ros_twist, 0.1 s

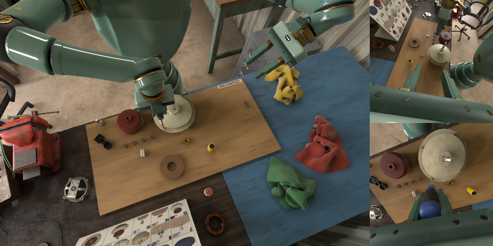R 478 -69 223, 0 0 -100, 10 99 0, 29. L 501 237 359, -1 -71 -70, -100 1 0, 45. Base. Camera 770 -78 801, -36 13 -93, 34 94 0

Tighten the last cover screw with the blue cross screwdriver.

right_twist: {linear: {x: -0.003, y: -0.007, z: -0.002}, angular: {x: 0.01, y: -0.01, z: 2.15}}
right_gripper: {position: 0.019}
left_twist: {linear: {x: 0.000, y: 0.000, z: 0.000}, angular: {x: 0.00, y: 0.00, z: 0.00}}
left_gripper: {position: 0.045}
cmd_vel: {linear: {x: 0.000, y: 0.000}, angular: {z: 0.00}}
